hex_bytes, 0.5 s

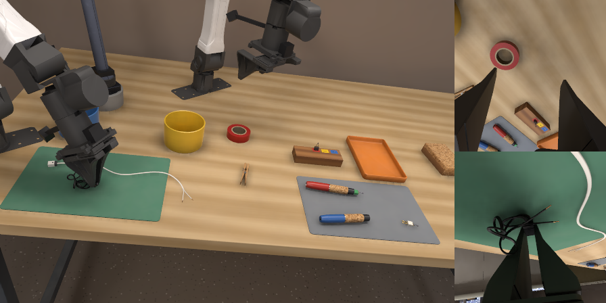R -209 542 590, 48 85 -22, 43 -2 90, 11. L 114 398 893, -5 100 4, 74 1 67, 75. Camera 1379, 8 59 80, 99 -13 0

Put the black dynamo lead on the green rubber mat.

7FE801804800800800A80800800800800800800000
